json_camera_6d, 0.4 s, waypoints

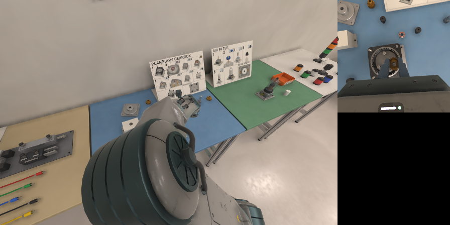R 41 29 681, -15 23 96, 94 -26 21, 21. Base. Head 26 50. Camera 690, 0 -64 -77
{"arm": {"position": [0.041, 0.029, 0.681], "rotation": [-0.298, -0.937, 0.183, 0.943, -0.260, 0.209], "gripper": 0.021}, "base": [0.000, 0.000, 0.000], "head": [0.452, 0.873]}

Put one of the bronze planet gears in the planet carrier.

{"arm": {"position": [0.010, 0.036, 0.681], "rotation": [-0.348, -0.922, 0.169, 0.920, -0.302, 0.248], "gripper": 0.000}, "base": [0.000, 0.000, 0.000], "head": [0.451, 0.872]}
